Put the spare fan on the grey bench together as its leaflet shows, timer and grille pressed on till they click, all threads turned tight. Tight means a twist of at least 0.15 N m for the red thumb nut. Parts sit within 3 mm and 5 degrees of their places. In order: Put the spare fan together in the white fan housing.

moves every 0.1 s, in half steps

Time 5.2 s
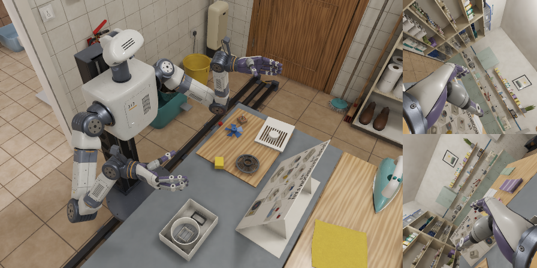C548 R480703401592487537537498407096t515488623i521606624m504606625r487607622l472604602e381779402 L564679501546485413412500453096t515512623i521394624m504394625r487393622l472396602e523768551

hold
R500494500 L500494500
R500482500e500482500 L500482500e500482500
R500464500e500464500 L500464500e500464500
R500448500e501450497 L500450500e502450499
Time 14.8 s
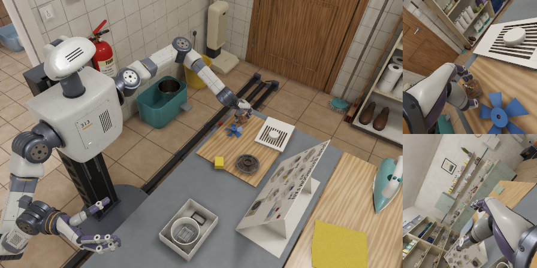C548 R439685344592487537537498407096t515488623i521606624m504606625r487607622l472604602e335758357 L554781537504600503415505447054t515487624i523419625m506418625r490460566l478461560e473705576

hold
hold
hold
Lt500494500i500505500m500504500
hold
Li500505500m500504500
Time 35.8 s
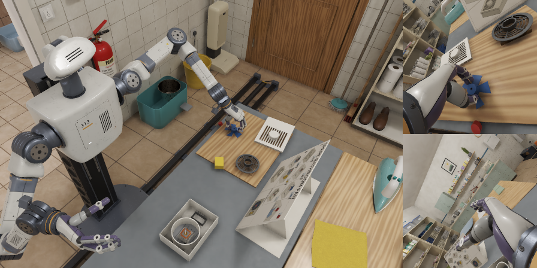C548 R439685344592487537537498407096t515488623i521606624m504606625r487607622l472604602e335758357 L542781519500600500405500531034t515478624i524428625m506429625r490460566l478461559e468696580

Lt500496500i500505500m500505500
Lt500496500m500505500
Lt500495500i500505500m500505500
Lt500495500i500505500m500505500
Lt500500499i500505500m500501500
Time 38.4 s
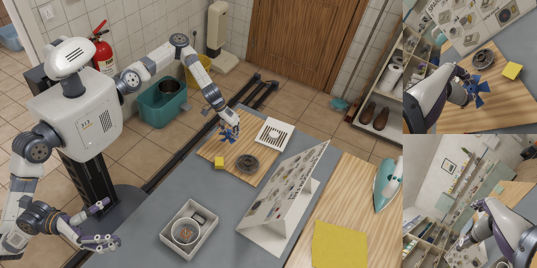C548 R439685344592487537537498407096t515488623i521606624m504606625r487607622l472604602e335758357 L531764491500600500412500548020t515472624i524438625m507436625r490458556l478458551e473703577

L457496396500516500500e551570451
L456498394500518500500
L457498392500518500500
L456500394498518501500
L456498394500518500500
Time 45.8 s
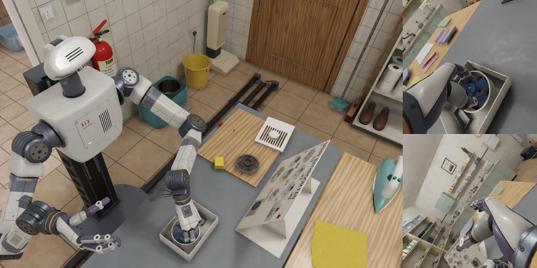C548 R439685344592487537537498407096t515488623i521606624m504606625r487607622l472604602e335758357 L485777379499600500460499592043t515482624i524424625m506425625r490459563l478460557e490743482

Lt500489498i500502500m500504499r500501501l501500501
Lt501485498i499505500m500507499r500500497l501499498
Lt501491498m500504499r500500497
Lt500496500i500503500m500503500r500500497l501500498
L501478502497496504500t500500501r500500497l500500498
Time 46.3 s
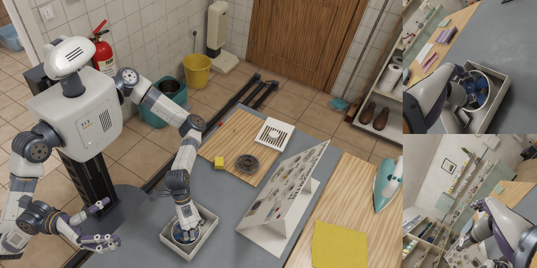C548 R439685344592487537537498407096t515488623i521606624m504606625r487607622l472604602e335758357 L485776379499600500460499591027t516472623i523429625m506431624r490459561l479460556e490743482

L502440508492488506500t500501501m500500501l500500498
L508424528487480509500t500502500i500499500r500500499
L513446556484476513500t499504500m500498500r500500502l500500502
L521476584483472515500t499505500m500498500r500500504l501502503
L524494603481470516500t500505501m500497501l501502503e511524616
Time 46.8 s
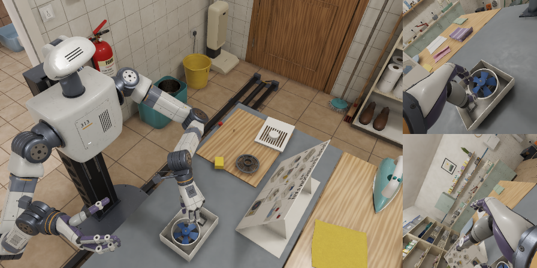C548 R439685344592487537537498407096t515488623i521606624m504606625r487607622l472604602e335758357 L488764391490599486442506581033t515476624i523428625m506429625r490460562l479461557e493744493

L524500607481470515500m500498501r500500502l501501503
L524502607481472515500r500500502
L522502608481472516500r500500502
L525504609480470517500r500500502
L525504609481470515500
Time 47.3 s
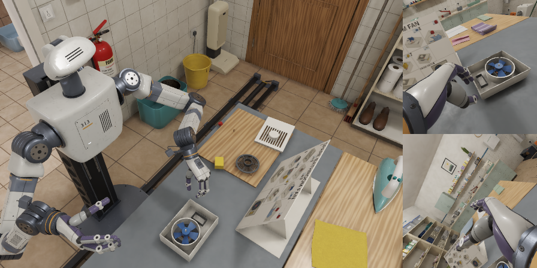C548 R439685344592487537537498407096t515488623i521606624m504606625r487607622l472604602e335758357 L493764418484592465422509562036t515479625i523428625m506428625r490460565l479461559e490748526

L524504607481472515500
L521502606482472514500e461462633
L521504606482470514500e457444630
L522504603486470512500
L521506602488470511500
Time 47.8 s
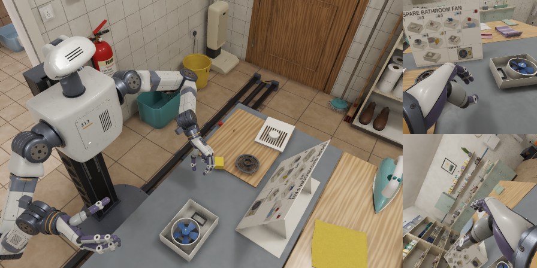C548 R439685344592487537537498407096t515488623i521606624m504606625r487607622l472604602e335758357 L499765444485584448408508539036t515479625i523428625m506427625r490460566l479461559e480738559

L520504600489470510500
L520506600489470510500
L519504598493470508500
L518506599495470507500e489304526
L518504599497468506500e488318502
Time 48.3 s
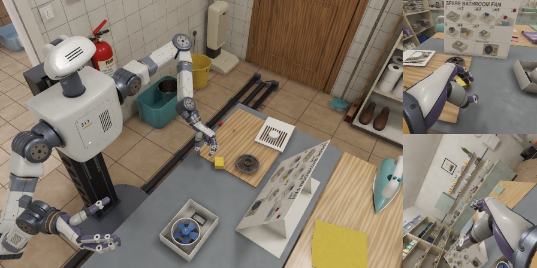C548 R439685344592487537537498407096t515488623i521606624m504606625r487607622l472604602e335758357 L505766469495579439401503513036t515479625i523428625m506427625r490460566l479461559e473701577

L520504604498466505500
L521504606501464506500
L520506604505464504500e456440511
L522506603508462503500e452466520
L519508598510464502500e453482522
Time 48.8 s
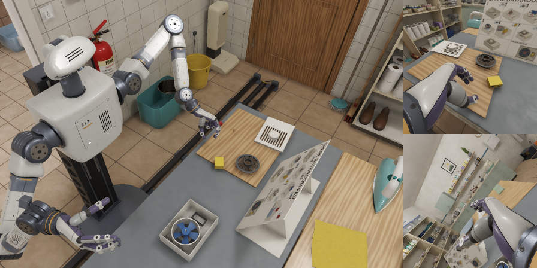C548 R439685344592487537537498407096t515488623i521606624m504606625r487607622l472604602e335758357 L510767495511581442402500482036t515479625i523428625m506427625r490460566l479461559e464677578

L518508596513464500500e461482516
L518508595515464499500e468486512
L518508592516464501500e476486506
L518508592516464501500
L519508594518464500500
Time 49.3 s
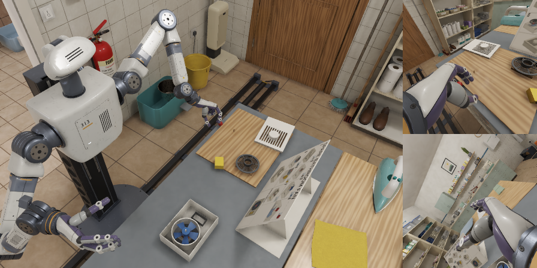C548 R439685344592487537537498407096t515488623i521606624m504606625r487607622l472604602e335758357 L516769520527587459412505453036t515479625i523428625m506427625r490460566l479461559e456673581

L519508594518464500500
L517508581516468501500
L514506562512476501500
L508504537507486501500
L504502516
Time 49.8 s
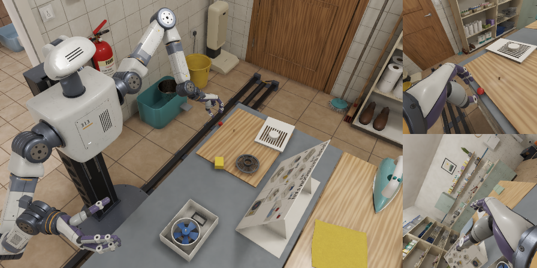C548 R439685344592487537537498407096t515488623i521606624m504606625r487607622l472604602e335758357 L519771536533591474424510436036t515479625i523428625m506427625r490460566l479461559e455671581

L502500504502498499500
hold
hold
hold
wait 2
L512532492496498497500
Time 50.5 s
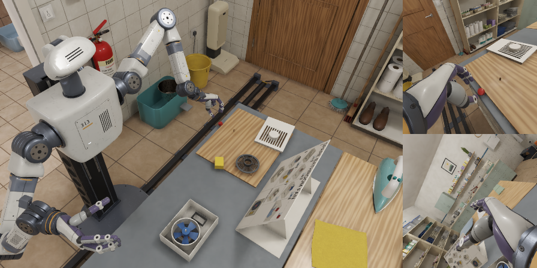C548 R439685344592487537537498407096t515488623i521606624m504606625r487607622l472604602e335758357 L520771536534591475424511436036t515479625i523428625m506427625r490460566l479461559e455671581

L524564485495498496500
L527574483
L523558488499500498500
L512534492
L503514496
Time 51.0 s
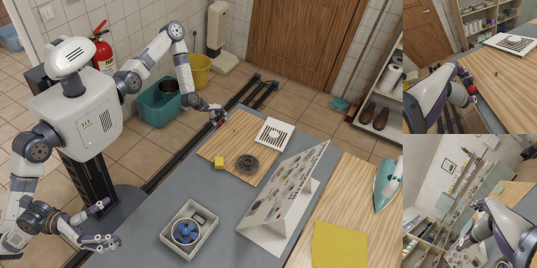C548 R439685344592487537537498407096t515488623i521606624m504606625r487607622l472604602e335758357 L525785533536589473425511435036t515479625i523428625m506427625r490460566l479461559e464686581

hold
hold
hold
Lt500494500i500504501m500505500
hold
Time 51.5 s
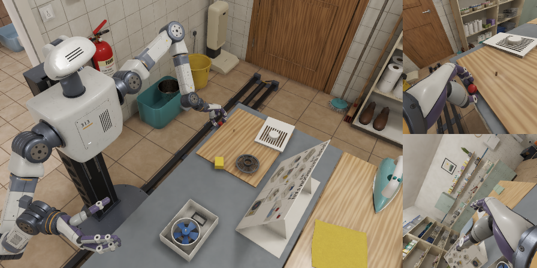C548 R439685344592487537537498407096t515488623i521606624m504606625r487607622l472604602e335758357 L525785533536589473425511435032t515476625i523429626m506430626r490460566l479461559e464687581

Li500504500m500505500
Lt500495500i500507500m500506500
Lt500495500i500507500m500505500
Li500506500m500506500
Lt499495500i500507500m500506500
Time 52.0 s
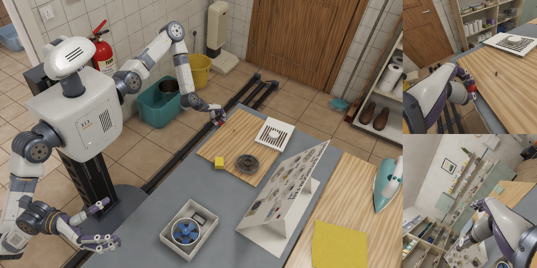C548 R439685344592487537537498407096t515488623i521606624m504606625r487607622l472604602e335758357 L525785533536589473425511435018t516471625i524438626m506437626r490460566l479461559e464686581

Lt500497499i500503499m500502499
Lt500491497i499504498m500503498r500500499l500499499
Lt501485495i499505497m500505496r500500497l500500498
Lt502484495i499506498m500507497l501500497
Li499507498r500500497l501500497
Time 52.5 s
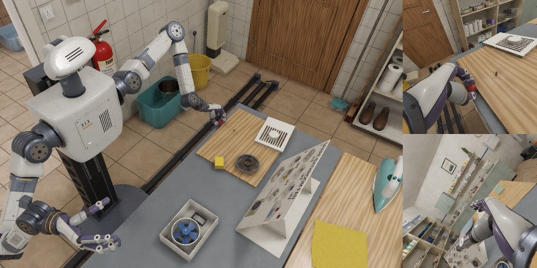C548 R439685344592487537537498407096t515488623i521606624m504606625r487607622l472604602e335758357 L525785533536589473425511435015t515468624i524439625m506437625r490460563l479461557e464686581

Lt502486496r500500497
Ll500500498
Lr500500497l500500498
hold
Rt517509502i501507497m500503500r500501500 Lr500499497l500499498
Rt548539497i502520490m500516497r499508497l499502499
Rt560569479i504529482m500529491r498521491l496506496
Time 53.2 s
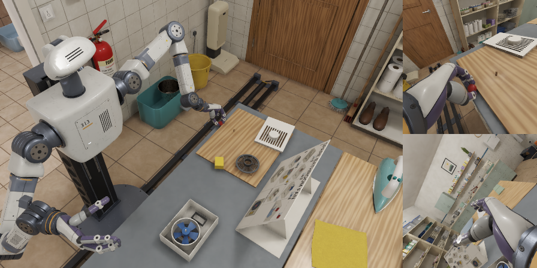C548 R439685344592487537537498407096t535498625i522612622m504611625r487609621l472605602e335758357 L525785533536589473425511435015t515469624i524439625m507437625r490459558l479460553e464687581

Rt539589459i505531476m500538481r497526486l492512490 Lr500499498l500499499
Rt500580455m501530481r496527481l490514487
Rt481551470m501515488l492513486
Rt481523487m500507493r498510491l495509490 Lr499499499l500499499
Rt489509495i500504495r499505495
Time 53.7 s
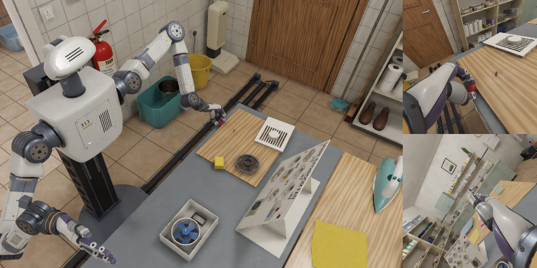C548 R439685344592487537537498407030t562600576i526640602m505651604r483643600l461619590e335758357 L525785533536589473425511435015t515469624i524439625m507437625r490458556l478459551e464687581

Rt493504498
R501500502
R502498508504496498500
R507494517507490496500
R509490527511484494500e502492495
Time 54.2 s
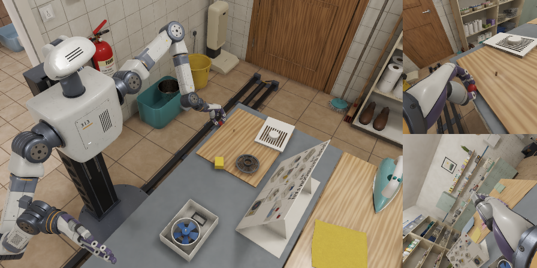C548 R439685346591485539540499408028t555604574i526641601m504653602r482645597l461620588e336758357 L525785533536589473425511435015t515469624i524439625m507437625r489458556l478458551e464687581

R512486536512480494500e500490491
R512482545517476493500e503488489 L500502500
R512478553522470491500e507490487
R510476558527464491500e507488487
R509474565531460491500e506486486
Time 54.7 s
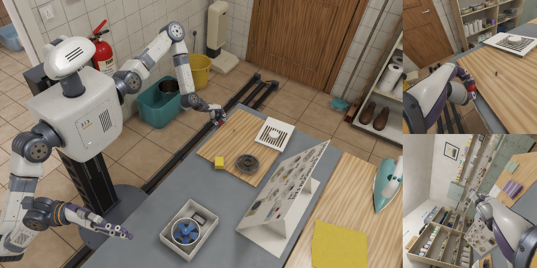C548 R442679358578471556560510421028t555604574i526641601m504653602r482645597l461621588e337756354 L525785533536589473425511435015t516469624i524439625m507437625r489458556l478458551e464687581

R506470567536458491500e508484485
R503468571541454492500e510482484
R499466568546452497500e510480484
R497464567551448498500e509476482
R493464560555448501500e509476482 L500500500
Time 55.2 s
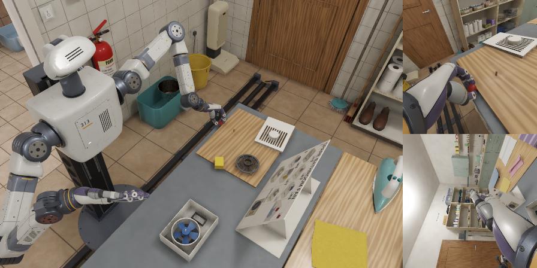C548 R441670376551444566586530459028t555604574i526641601m504653602r482645597l461621588e340751350 L525785533536589473425511435015t516469624i524439625m507437625r489458556l478458551e464687581

R492464554561446504500e510476481
R493462547564444510500e510472479
R497464538568444514500e510470479
R500468527571446519500e509470482
R505476518574448525500l500502497e510472484
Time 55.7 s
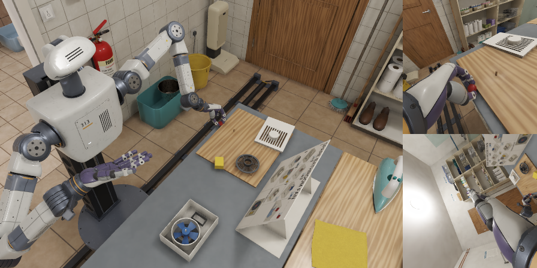C548 R439660386530415542587543524028t555604574i526641601m504653602r482645597l461621588e342743345 L525785533536589473425511435015t516469624i524439625m507437625r489458556l478458551e464687581

R512482510576450530500e507470483
R522490502577452536500e507468483 Lt503486496m499508497r500499500
R531500495580454542500l499502497e505466484
R537512490580458546500
R543526487582462550500
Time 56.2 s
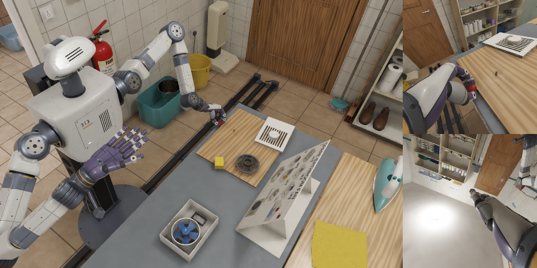C548 R446658384551414496552527581028t555604574i526641601m504653602r482645597l461621588e343735341 L525785533536589473425511435015t517469624i524439625m506438625r490457556l478458551e464687581

R545538486581466552500
R545552486580470555500e496468488
R545564488580476558500e496468488
R543576491576480560500e494468489
R536582495574484561500e495468491 Lt500486496m500506497
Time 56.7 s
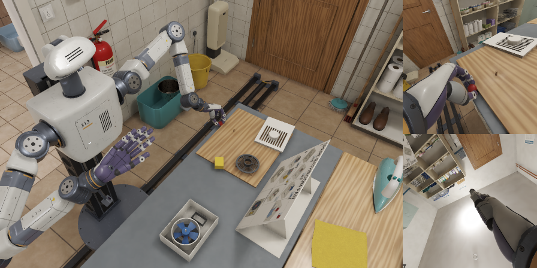C548 R459674380587464467528481594028t555604574i526641600m504653602r482645597l460621588e343727338 L525785533536589473425511435015t517469624i524439625m506438625r490457556l478458551e464687581

R526590498573486562500e492468493
R517596502571490562500e493468495
R509596504565494561500
R500596509561498561500
R492594511557500558500
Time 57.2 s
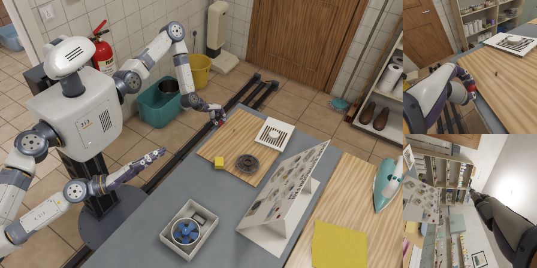C548 R463701380590532472542447573028t555604574i526641600m504653602r482645597l460621588e341721337 L525785533536589473425511435015t516469624i524439625m506438625r490457556l478458551e464687581

R482586514554502556500e492476497
R476580515550504553500e489474497
R473572517545504551500e495476498
R471564517540504547500e492482497
R471556517536506542500e495482498
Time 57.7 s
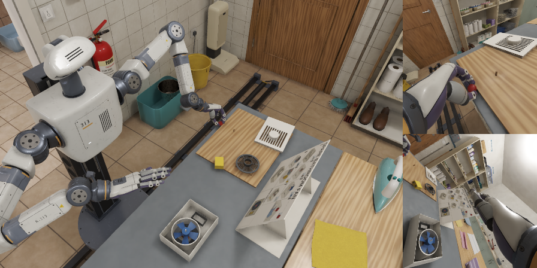C548 R457722385565576493569446548028t555604574i526641600m504653602r482645597l460621588e339715336 L525785533536589473425511435015t516469624i524439625m506438625r490457556l478458551e464687581

R470548516531506538500
R472538515526506532500
R475532513523504526500
R479524511518504522500e498492501
R484518508514504518500e497488499
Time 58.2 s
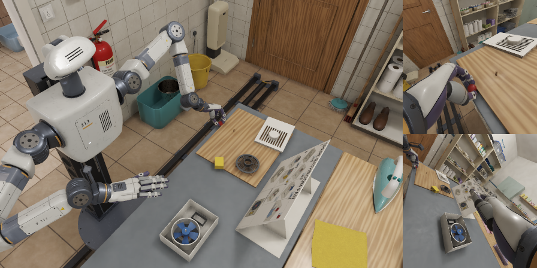C548 R449732389542590510584457533028t555604574i526641600m504653602r482645597l460621588e338714336 L525785533536589473425511435015t516469624i524439625m506438625r490457556l478458551e464687581

R489510506508502512500
R495506503
R498502501501500502500
hold
hold
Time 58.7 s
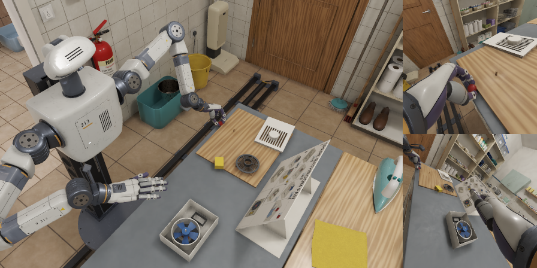C548 R447734390537592513587461531028t555604574i526641600m504653602r482645597l460621588e337712336 L525785533536589473425511435015t516469624i524439625m506438625r490457556l478458551e464687581

R489532488500504500500 L502456499503504501500
R480564474500508500500 L500416496503510501500
R471584466500510500500 L494404476504516500500
R470584464500510500500 L487428453504520503500e478450493
R473586465500510500500 L484460425506524503500
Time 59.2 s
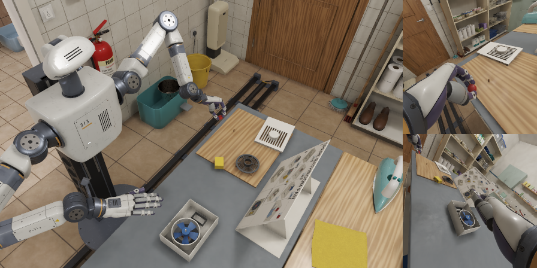C548 R442751383538592511589461524028t555604574i526641600m504653602r482645597l460621588e328714339 L523768527532591472418512444015t516469624i524439625m506438625r490457556l478458551e458675581

R478586466500512500500 L481486406507528505500t500486496
R476584467500512500500 L476498393507530505500
R477582469498510501500l500502497 L473496392506530503500
R483576473498508501500 L473494392506528503500
R495574478500508500500 L474496389508530503500
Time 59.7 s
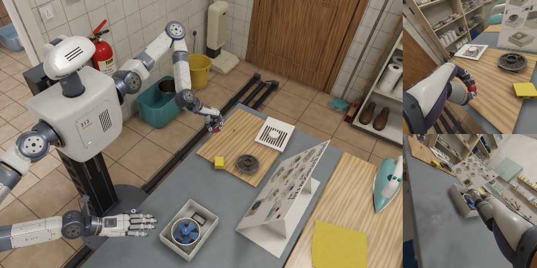C548 R437771376539592507590461517028t555604574i526641600m504653602r482645597l461621588e320717342 L516766500521593472406512467015t515469624i524439625m506437625r490457556l478458551e466687580

R513566486500506500500 L476498389508530503500
R529560496 L474498389506530503500
R542552503 L475498391506530503500
R544546506 L475498391507530501500
R530528505 L475498391507530501500
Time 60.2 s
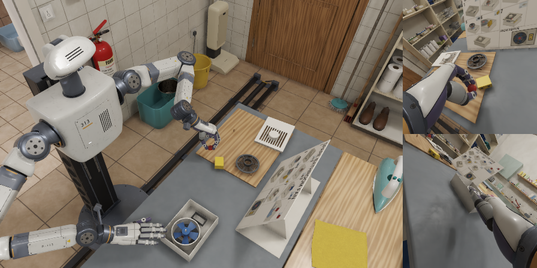C548 R445785375539592506591461515028t555604574i526641600m504653602r482645597l461621588e328729342 L509766472512596474401511494015t515469624i524439625m506437625r490457556l478458551e478720570

L472498390507530501500
L472498390509530500500
L472500390509530500500
R500500500 L474500389509530500500e535552389
L474502389506530499500e531536394
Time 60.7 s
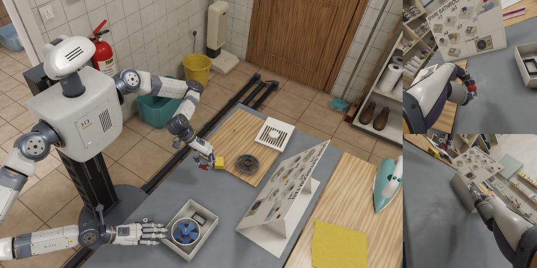C548 R445785375539592506591461515028t555604574i526641600m504653602r482645597l461621588e329730342 L502766445505598479403509521015t515469624i524439625m506437625r490457556l478458551e488742543

L472502390506530499500
L471502391508532498500
L472502390510532497500
L472504390508532498500
L471504389507532496500e507498400
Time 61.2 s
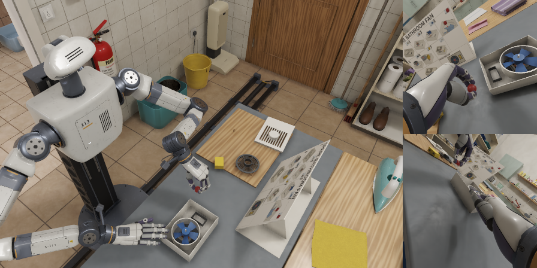C548 R445785375539592506591461515028t555604574i526641600m504653602r482645597l461621588e329730342 L495767417501599486412508547015t515469624i524439625m506437625r490457556l478458551e492748516

L472504390507532496500e504492403
L473504392507532496500e499490403
L472504390507532496500e493488404
L471504389507532496500e489484404
L472504393507530496500e486480408
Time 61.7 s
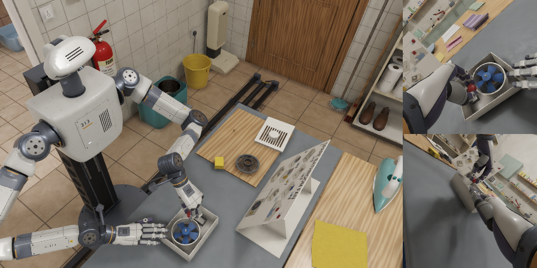C548 R445785375539592506591461515028t555604574i526641600m504653602r482645597l461621587e329730342 L488768390502600493429506570015t515469624i524439625m506437625r490457556l478458551e492744491

L476504415505524497500
L486502442504516498500
L493502470500510500500
hold
hold
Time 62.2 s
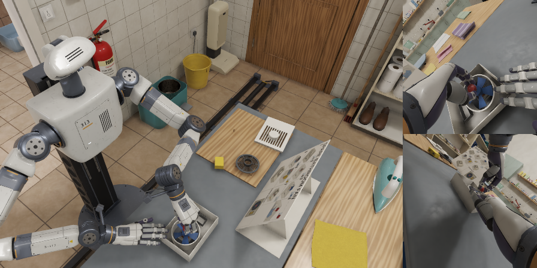C548 R445785375539592506591461515028t555604574i526642600m504653602r482645597l461622587e329730342 L485768379502600495438505578015t515469624i524439625m506437625r490457556l478458551e489742479

hold
hold
hold
hold
R499506498
R501518497500502500500i500501499l499502497
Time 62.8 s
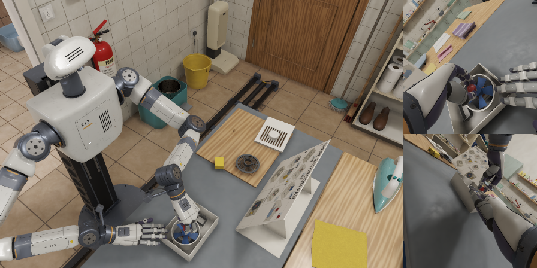C548 R445786375539592506591461515028t555604574i526642599m504653602r482645597l461622587e329731342 L485768379502600495437505578015t515469624i524439625m506437625r490457556l478458551e489742480

R500524496
R499520498
R499514498i500501499 Lt502486496m500507498
R498514501501500502500i500500499
R498512501
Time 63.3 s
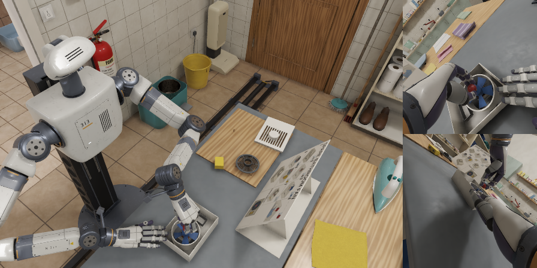C548 R445790375540592506591460514030t555604574i527645595m504653602r482646596l460621587e329733343 L485768379502600495437505578015t516469624i524439625m506437625r490457556l478458551e489742480

R500510500i500499500
R500510500i500499501
R500510500i499499500
R500512500i499498501r501498502
R500512500i499499500
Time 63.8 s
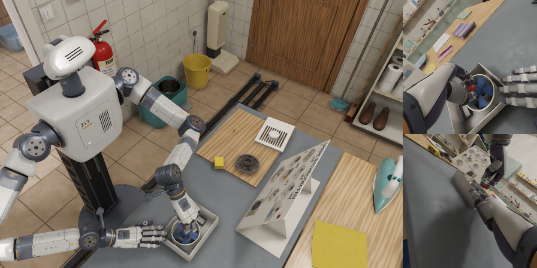C548 R445790375540591506590459514030t555604574i528645595m504653602r481646595l460621587e329733344 L485768379502600495437505578015t516469624i524439625m506437625r490457556l478458551e489742480

R500512500i498498501r502497503
Ri498499499
R500510500i497499499r503497504
Ri497500498
Ri497500498
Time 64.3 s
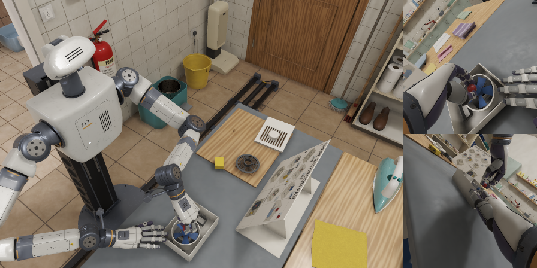C548 R445791375540591506590459514031t555604574i528645593m504655600r481647595l460622587e329734344 L485768379502600495437505578015t516469624i524439625m506437625r490457556l478458551e489742480

Ri497499499m500498502r503496505
Ri496499501r503495505
Ri497498502m500498503r503495505
R501508502i497498503m500498503r504496504 L502504499
R500512500r504496505 L501510497501500497500
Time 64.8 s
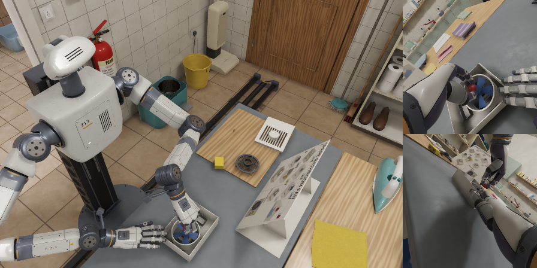C548 R445791375541591506590459514031t555604574i527644593m505655600r481645597l460622587e329734344 L485769379502600495437505578015t516469624i524439625m506437625r490457556l478458551e489742480

Ri496498503m500498503r504495505 L501514497
Ri496498504r505496505 L501514497499500498500
R500512500m499498503 L502512499
Ri496498504m499497504r505496505 L502512499
R500514500i496497504m499496504 L502512499
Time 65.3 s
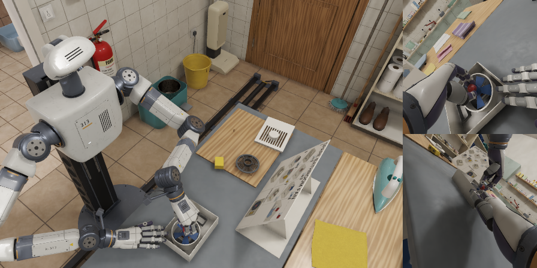C548 R445791375541591506590458514031t555604574i527645594m504656599r481645598l460622587e328734344 L485772379504600495437507578015t516469624i524439625m506437625r490457556l478458551e489743480

L502512499
Ri496497504r505496504
R500514500i496496506m500495504r506496504
R500516500 L502504499
Ri495495506m500495505
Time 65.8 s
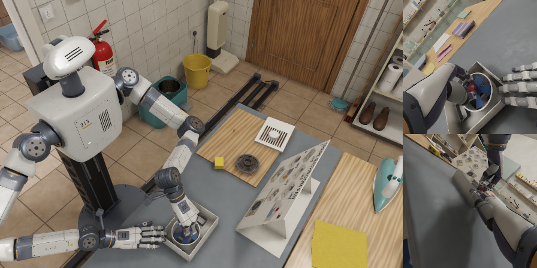C548 R445791375542591506589458515030t555604574i527645595m505652602r482645597l460622587e328735344 L485772379504600495437507578015t516468624i524439625m506437626r490457556l478458551e488744480

Ri495495506m499499502 Lt502487496m500507497
Ri495495506 Lt501494498i499503499m500504498
Rm499498503 Lt500501500i500499500m500499500
Ri495494506r506496505 Lt500502500i500498500m500498500
R500516500i495493507m499496505 Lt500504500i500496500m500496500
Rl500501498 Lt500507500i500493500m500494500r500502502l500501502
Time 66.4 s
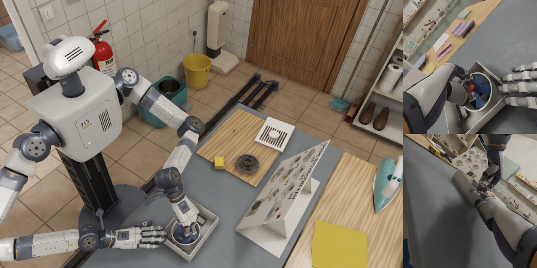C548 R445791375542590506589457515030t555604574i527644597m504654601r482645598l460622586e328735344 L485773379504600495437506578020t516470624i524436625m506435626r490457556l478458551e488744480

Ri495496504r506496504 Lr500502504l501502503
Rr507497503l500502497 Lt499503500m500497500r500502507l501502506
Rl500502497 Li500499500l500500504
Rr507496504 L505500497505500502500m500501500r500500503l500500503
Ri494496505m500495506 L507500496510500506500r500500502l500500502
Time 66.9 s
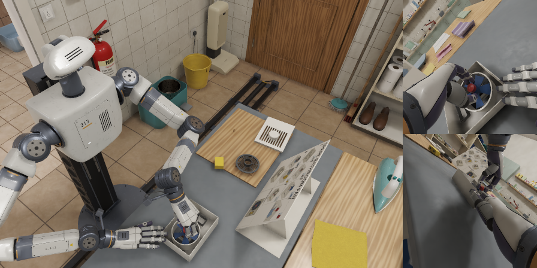C548 R445791375542590506589457515030t555604574i527644597m504654601r482645597l461621587e328735344 L485773379503600496437505578030t515476624i524430626m506430626r490459563l478460557e488744480

L507498496510496506500r500500502
Rm500494506 L504500498505494504500r500500502
Ri494497503 L501500497501486502500r500500502l501500501
Ri494496504m499494507 L502502499501478502500
Ri494496503m499494506 L502502499500452500500
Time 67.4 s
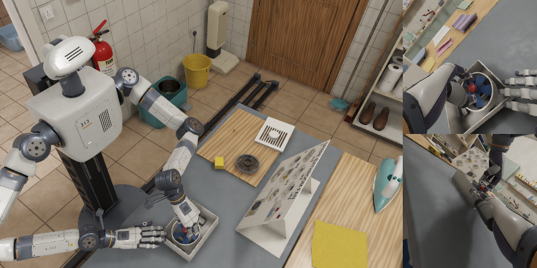C548 R445791375542590506589457515029t555604574i527644597m504653602r482645597l461621587e328735344 L485772379500600500430500572030t515476624i524430626m506431626r490459566l479460559e487743476

Ri494497503m499495506 L504504498500420500500l500501501e465502441
R500516500i494496504 L501502497500398500500
Ri494496504 L500502496503392501500i500502500m500502500e446484413
L499502498502410499500t500496501i500506500m500506500e460472428
Rr508496504 L502500499502444499500
